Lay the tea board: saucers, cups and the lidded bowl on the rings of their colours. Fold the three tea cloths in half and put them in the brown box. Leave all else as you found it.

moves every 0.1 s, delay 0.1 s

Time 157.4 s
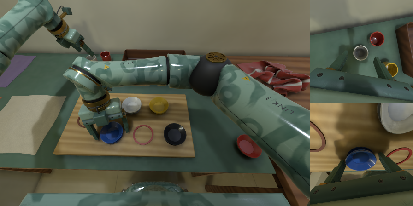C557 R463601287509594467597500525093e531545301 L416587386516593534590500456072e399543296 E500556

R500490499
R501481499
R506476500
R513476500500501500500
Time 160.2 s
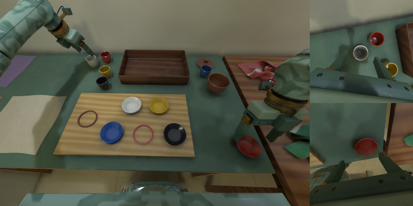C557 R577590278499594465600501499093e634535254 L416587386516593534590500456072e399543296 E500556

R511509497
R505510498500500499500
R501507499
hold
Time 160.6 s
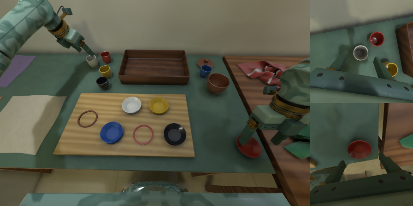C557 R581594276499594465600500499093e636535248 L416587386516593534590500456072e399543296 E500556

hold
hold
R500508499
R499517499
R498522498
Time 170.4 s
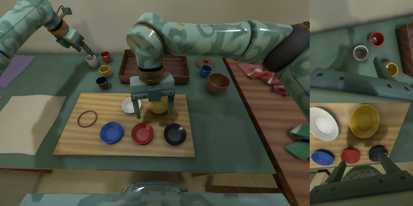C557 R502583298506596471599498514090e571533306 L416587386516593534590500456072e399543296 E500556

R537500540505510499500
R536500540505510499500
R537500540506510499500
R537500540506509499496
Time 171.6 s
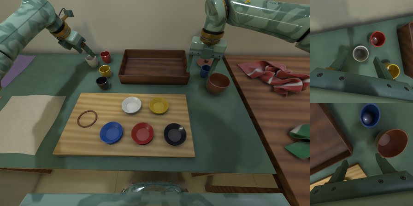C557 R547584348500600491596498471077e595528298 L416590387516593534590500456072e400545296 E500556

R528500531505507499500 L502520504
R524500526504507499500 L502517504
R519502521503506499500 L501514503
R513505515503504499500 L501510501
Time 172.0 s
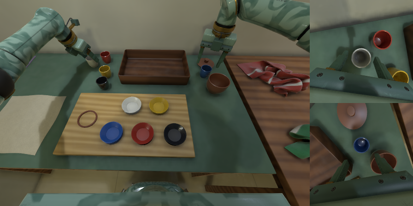C557 R559584361500600497592499461073e594529299 L417598388516593533590500456072e404548298 E500556

R506508508
R502509502
hold
hold
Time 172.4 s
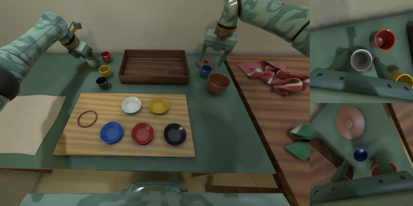C557 R563587366500600500590500457073e593531300 L417602389516593534590500456072e405549298 E500556

hold
L500499500500499500496
hold
L501499500500500500496
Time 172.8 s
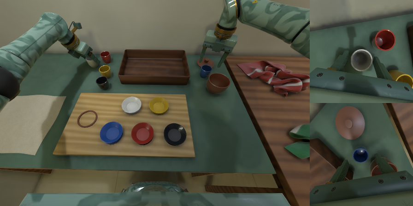C557 R563587366500600500590500457073e593531300 L417602389516593534590500457068e405549298 E500556

hold
L500499499500500500496
hold
L500500499500500500496
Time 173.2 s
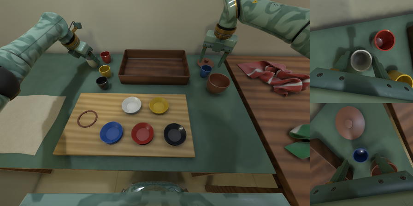C557 R563587366500600500590500457073e593531300 L417601389516593534590500457061e405549298 E500556

hold
L500499499500500500496
hold
L500499499501500500496
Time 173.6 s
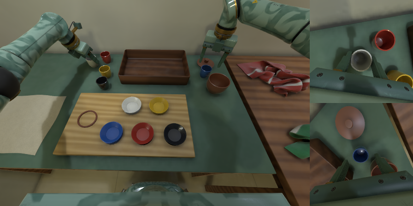C557 R563587366500600500590500457073e593531300 L417602389516593533590500457053e405549298 E500556

hold
L500500500500500500496
hold
hold
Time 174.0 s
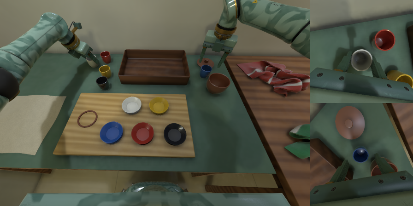C557 R563587366500600500590500457073e593531300 L417602389516593534590500457051e405549298 E500556

hold
L500490499
L500480499
L500468499
L501463498
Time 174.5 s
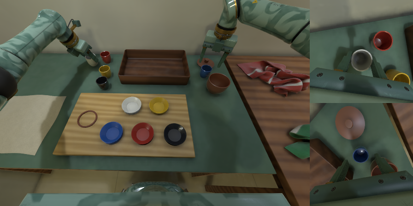C557 R563587366500600500590500457073e593531300 L417598389516593534590500457051e404548298 E500556

L506464493500501500500
L512469487500502500500
L519480477500503500500
L526490469500505499500e475500484
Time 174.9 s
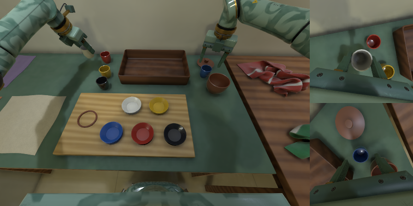C557 R563587366500600500590500457073e593531300 L419586387516593534590501456051e400543297 E500556

L530497463499506499500
L532499462499506499500
L533500461499506500500
L533500461499506500500
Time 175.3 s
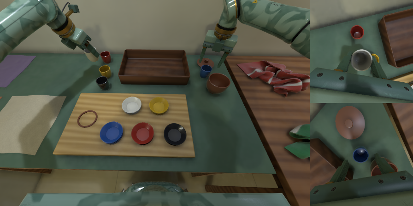C557 R563587366500600500590500457073e593531300 L431581373518592533587501450051e391543290 E500556

L532500461499505499500
L532501461499505499500
L533500461499506499500
L533500461499506500500
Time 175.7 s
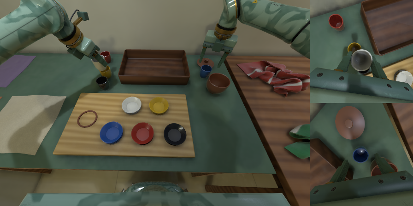C557 R563587366500600500590500457073e593531300 L444582357521592532583501444051e386544286 E500556

L533500461499506500500
L533500461499506500500
L533500461499506499500
L533500461499505499500
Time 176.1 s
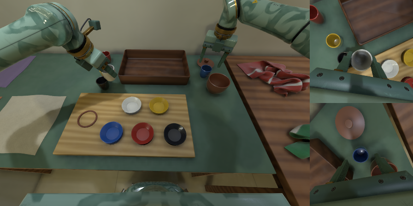C557 R563587366500600500590500457073e593531300 L457582341523593530578501437051e385544285 E500556

L532500462500505500500
L530500464500505500500
L527500468499505500500
L524500472499505500500
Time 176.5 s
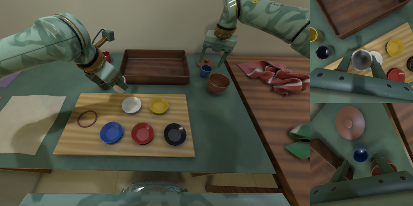C557 R563587366500600500590500457073e593531300 L470582326525593528574501432051e388543288 E500556

L518504479
L511509487500502499500
L505512494
L501512497
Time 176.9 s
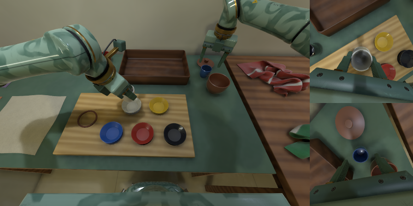C557 R563587366500600500590500457073e593531300 L477583318526593527570501429051e392543291 E500556

L500507499
hold
hold
hold
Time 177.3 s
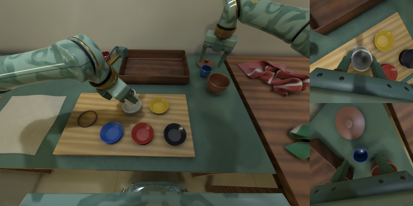C557 R563587366500600500590500457073e593531300 L478587317527593526570500429051e392546291 E500556

L500500499
L500503499
L500505499
L500505500
L500505500
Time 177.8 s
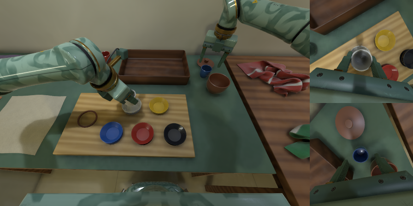C557 R563587366500600500590500457073e593531300 L478588317527593526570500428051e392547291 E500556

L500505499
L500505499
L500505500
L500505500
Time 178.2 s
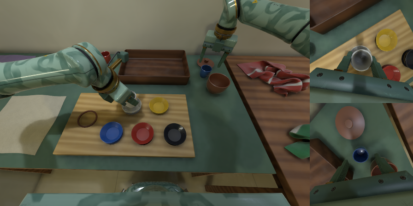C557 R563587366500600500590500457073e593531300 L478591317527593526570500428051e392548290 E500556

L500505499
L500505499
L500505499
L500505499
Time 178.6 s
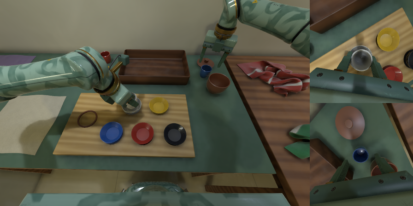C557 R563587366500600500590500457073e593531300 L478593317527593526570500429051e392550290 E500556

hold
L500502500
hold
L500501499
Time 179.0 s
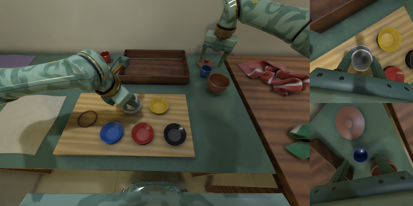C557 R563587366500600500590500457073e593531300 L478595317527593526570500429051e392551290 E500556

L500501499
L500501499
L500501500
L500501500
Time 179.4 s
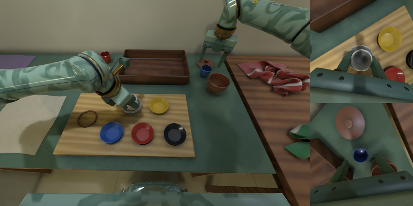C557 R563587366500600500590500457073e593531300 L478595317527593526570500428051e392551289 E500556

L500499499
hold
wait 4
L500500500500500500522
hold
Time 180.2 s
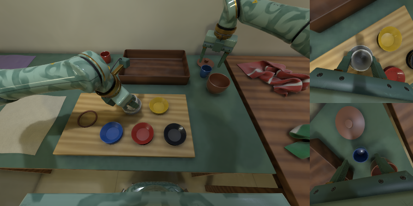C557 R563587366500600500590500457073e593531300 L478595317527593526570500429051e392551289 E500556

hold
hold
hold
L500494499
L500486499
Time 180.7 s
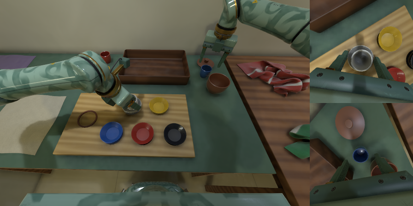C557 R563587366500600500590500457073e593531300 L478595317527593526570500429073e392552289 E500556

L500477500
L499470500
L493471505498497501500
L484478512496493503500
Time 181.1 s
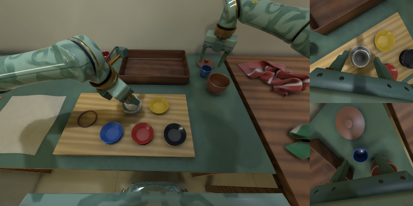C557 R563587366500600500590500457073e593531300 L478587317527593526570500429073e392546291 E500556

L475488520493490504500
L469495525492488505500
L465499527491487505500
L465500527491486506500
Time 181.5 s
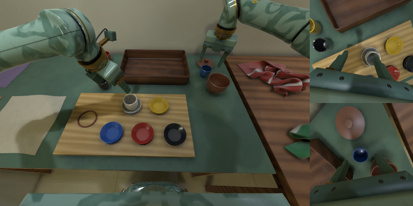C557 R563587366500600500590500457073e593531300 L467581326518596520580498440073e390539290 E500556

R500503499 L465500527491486506500
R500510500 L466500526492486506500
R500517500 L468500525492487505500
R500520500 L470500524492488505500
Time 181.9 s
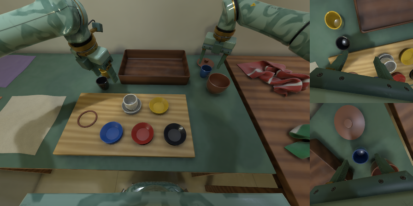C557 R563589366500600500590500457073e593532300 L454581336508599511589497455073e390535290 E500556

R500520500 L474500521493489505500
R500518500 L478502517495490504500
R500515500 L485506511497493503500
R500511500 L491512506
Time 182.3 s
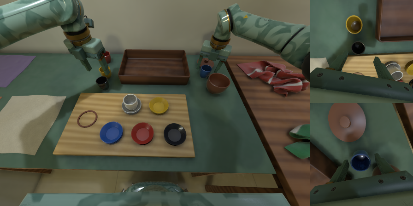C557 R563598367500600500590500457073e592537300 L442582346501600501596499472073e392533292 E500556

R500507500 L496514502
L499513500
L500508499
L501503499500500500500
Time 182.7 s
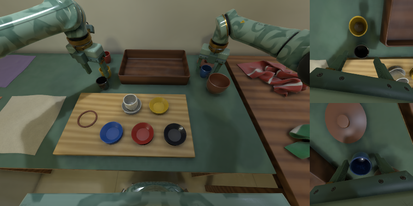C557 R563601367500600500590500457073e592539300 L440588347500600500596500473073e393535293 E500556

hold
R500499499500500500496
hold
R500499500500500500496
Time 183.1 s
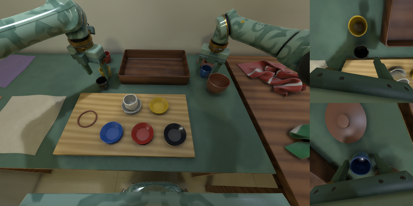C557 R563601367500600500590500457069e592539300 L441588347500600500596500473073e393536293 E500556

hold
R500499499500500500496
hold
R500499499500500500496
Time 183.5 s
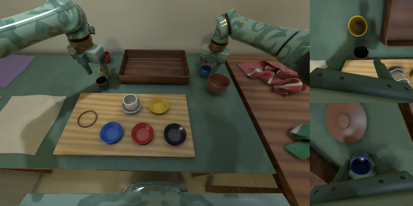C557 R563601367500600500590500457061e591539300 L441588347500600500596500473073e393536293 E500556

hold
R499500500500500500496
hold
R500500499500500500496
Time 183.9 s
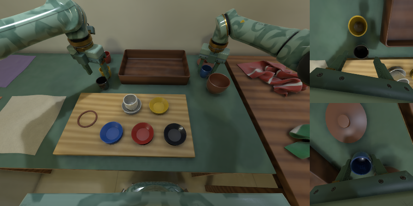C557 R563601367500600500590500457053e591539301 L441588347500600500596500473073e393536293 E500556

hold
R501499499500500500496
hold
hold
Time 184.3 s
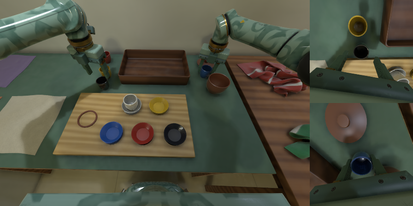C557 R563601367500600500590500457050e591539300 L441588347500600500596500473073e393536293 E500556

hold
L500507500
L500514500
L500519499
L500520499
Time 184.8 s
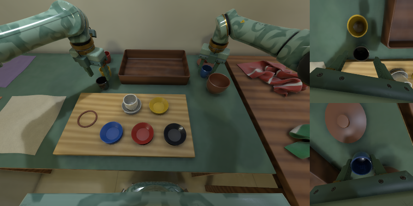C557 R563601367500600500590500457050e591539300 L441592347500600500596500473073e393537293 E500556

L500519499
L500516499
L500513499
L500510499
